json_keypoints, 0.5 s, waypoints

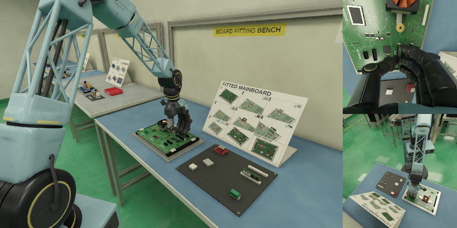R 690 -139 63, 12 -9 -99, 84 -53 15, 0, tips 0 -11 175, 30 9 177, 0 9 178, -30 9 178. Base. Camera -105 -378 527, 86 30 -41, 31 -95 -5
{"arm": {"points": [675.1, -128.0, 181.4, 681.2, -133.5, 61.2, 697.9, -144.1, 64.2], "thumb": [0.0, -11.5, 175.2], "index": [30.3, 9.2, 177.4], "middle": [0.0, 9.2, 177.8], "ring": [-30.3, 9.4, 177.6]}, "base": [0.0, 0.0, 0.000]}

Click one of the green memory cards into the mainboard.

{"arm": {"points": [674.9, -128.3, 176.6, 681.1, -133.8, 56.5, 697.8, -144.3, 59.5], "thumb": [0.0, 10.1, 164.1], "index": [30.3, -1.6, 172.6], "middle": [0.0, -2.5, 172.9], "ring": [-30.3, -2.2, 172.8]}, "base": [0.1, 0.0, 0.000]}
